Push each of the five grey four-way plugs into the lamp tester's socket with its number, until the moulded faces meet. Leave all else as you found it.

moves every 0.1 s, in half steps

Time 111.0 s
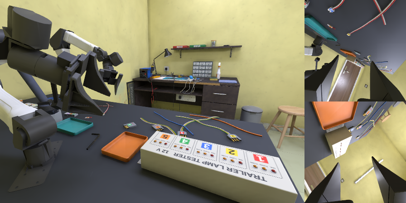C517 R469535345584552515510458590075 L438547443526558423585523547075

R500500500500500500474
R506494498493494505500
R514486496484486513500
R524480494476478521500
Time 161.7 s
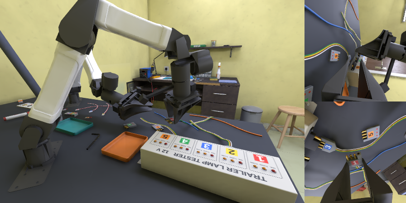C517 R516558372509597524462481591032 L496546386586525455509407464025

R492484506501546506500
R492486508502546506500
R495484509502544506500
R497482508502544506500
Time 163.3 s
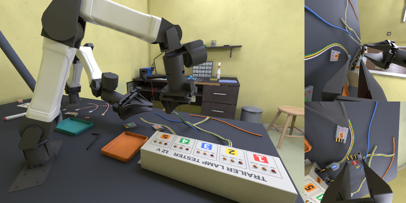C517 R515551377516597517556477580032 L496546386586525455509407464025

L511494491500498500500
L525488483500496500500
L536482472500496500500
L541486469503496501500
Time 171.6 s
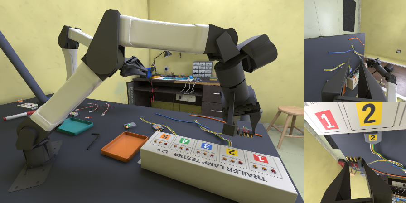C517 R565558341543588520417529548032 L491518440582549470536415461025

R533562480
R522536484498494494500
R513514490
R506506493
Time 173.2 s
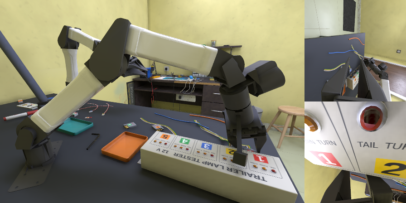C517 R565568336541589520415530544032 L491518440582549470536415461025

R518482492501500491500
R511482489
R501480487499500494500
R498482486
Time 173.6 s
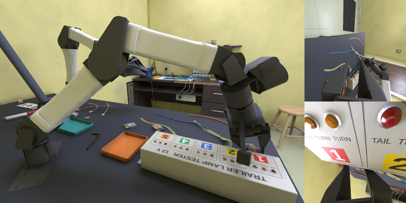C517 R566566335544587520416532544032 L491518440582549470536415461025

R497488488
R500490489
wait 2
R502490495499500498500
R504492500
R507494506500500500500
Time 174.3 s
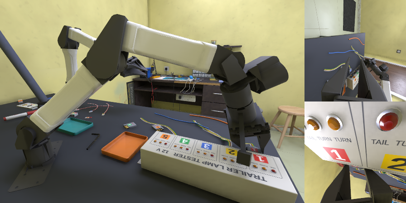C517 R566566336544587521416532543032 L491518440582549470536415461025

R507496506
R509498507
R506504508498500501500
R506504508
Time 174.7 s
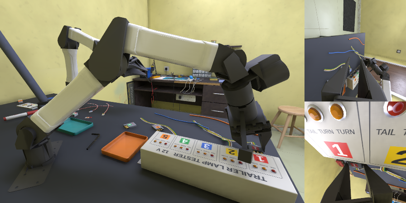C517 R567566336543588520416532543032 L491518440582549470536415461025

R506502508
R505498507499502498500
R506492504500502496500
R503492503
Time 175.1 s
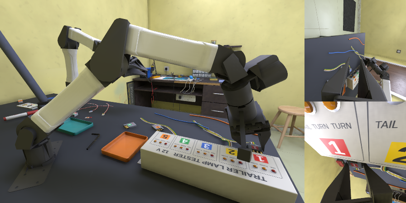C517 R568565337544587520416533544032 L491518440582549470536415461025

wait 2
R499490494
R497490488
R496494491
R499496492
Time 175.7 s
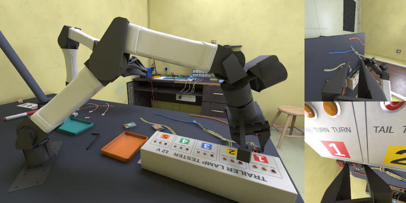C517 R567566336544587520416533544032 L491518440582549470536415461025

hold
R500492496
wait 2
R501500502500498500500
R499506509501498502500
R498508505
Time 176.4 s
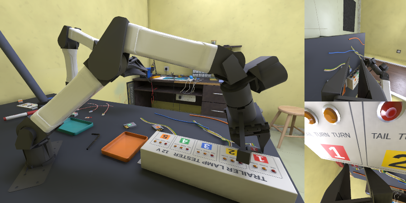C517 R566566336544588520416532543032 L491518440582549470536415461025

R500508504501498502500
R498510505
hold
hold
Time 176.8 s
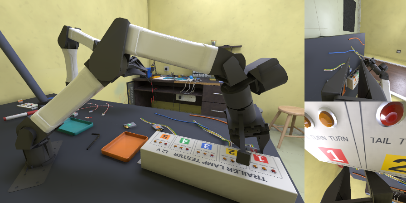C517 R566567336543588520415531543032 L491518440582549470536415461025

hold
R498496496501502497500
R499490487
R496492491501500497500
R497490488
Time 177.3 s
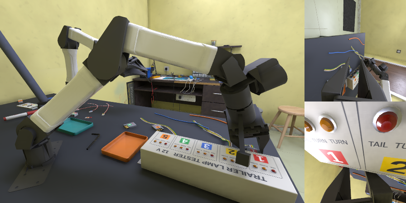C517 R566567335544588520416532544032 L491518440582549470536415461025

R495492489
R498490490
hold
hold
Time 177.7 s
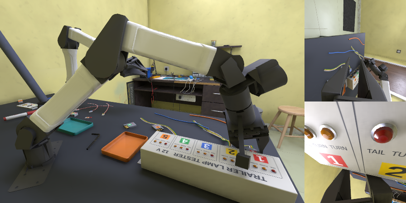C517 R565568335544587521416532544032 L491518440582549470536415461025

R479500461492510508500
R458510433486518519500
R439518408481526528500
R418524385474534537500
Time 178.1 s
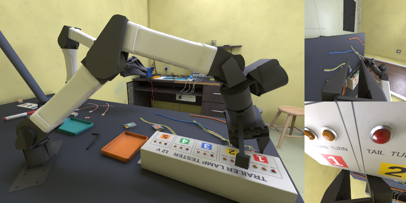C517 R564568333542589519416530545032 L491518440582549470536415461025

R395528360469540546500
R371530335462546553500
R346534311455550563500
R319536288451556573500
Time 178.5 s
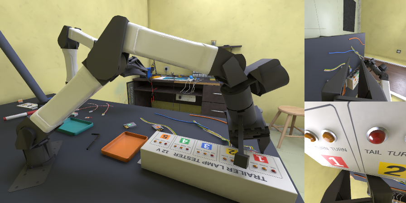C517 R563568332541590517417529548032 L491518440582549470536415461025

R292534267444560583500
R267532247437566592500
R241530228432572601500
R218526214427572609500
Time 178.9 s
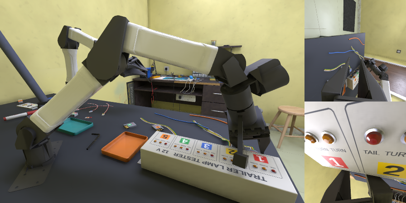C517 R562568331541590516418528550032 L491518440582549470536415461025

R212528212425562615500
R211528214426548618500
R212528216426538618500
R213528218426536618500
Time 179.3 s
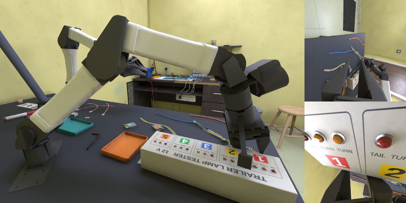C517 R561569331538591517413529541032 L491518440582549470536415461025

R215528217426554616500
R218526214426572612500
R219524213426584607500
R220524215428590607500
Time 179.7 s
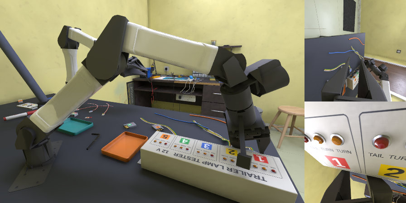C517 R561569330539591516416528546032 L491518440582549470536415461025

R219528217427574609500
R215528219427554614500
R213532218425542619500
R215532219425538619500
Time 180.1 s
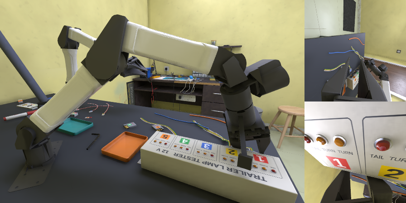C517 R561569330538591517414528542032 L491518440582549470536415461025

R217530218425554615500
R218528215426568612500
R221528217427580609500
R222526218428586607500
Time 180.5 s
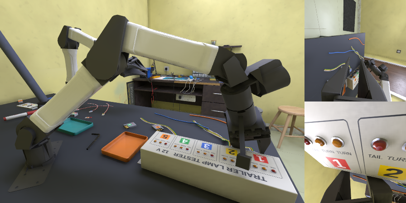C517 R561569330539591516416528547032 L491518440582549470536415461025

R221526221427572609500
R217530223427552614500
R216530221426540616500
R217530223426536618500
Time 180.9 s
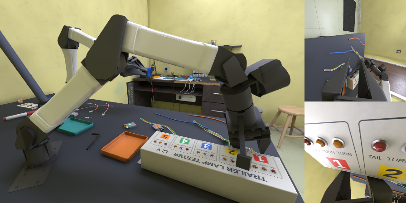C517 R561569330538591516415528544032 L491518440582549470536415461025

R219530222426548616500
R220526219426566612500
R220526219426580607500
R221526221427584605500
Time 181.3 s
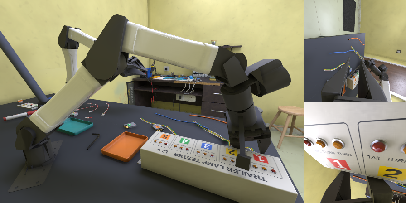C517 R561568329539591515416528547032 L491518440582549470536415461025

R219528222427572609500
R217528223428558613500
R217528223427548616500
R217528223427546616500
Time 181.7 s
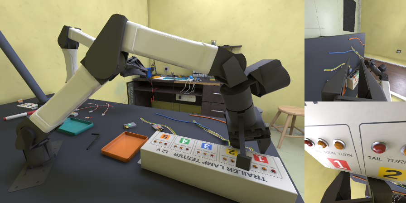C517 R561569330539591516415528545032 L491518440582549470536415461025

R219526222427558614500
R221526221427572609500
R219524222428568611500
R223528227430560610500
R249530246435554602500
R280534270442550590500
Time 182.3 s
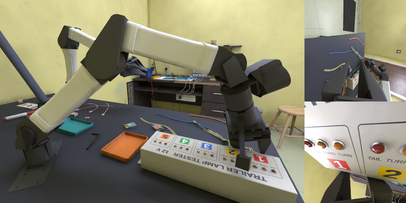C517 R562569330539591516415528545032 L491518440582549470536415461025

R312536293450544578500
R340536318458540566500
R365532346467534555500
R390528375473528544500
R416524405482522534500
R443518437490514524500
R468510470498508512500
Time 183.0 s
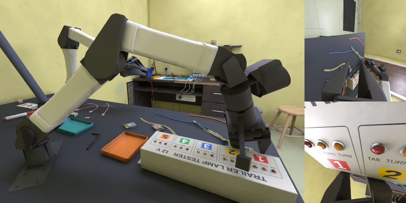C517 R563568331541590517416530544032 L491518440582549470536415461025

R490500502505500502500
R511490537513490495500
R526480561516486487500
R517484536511490491500
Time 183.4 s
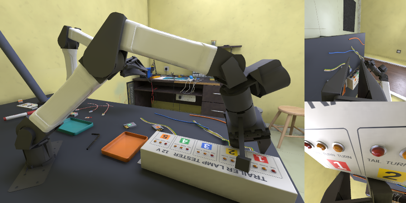C517 R564568333543588520416531544032 L491518440582549470536415461025

R506492504503498497500
R504492498501500497500
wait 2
R503494503503498497517
R505492502
hold
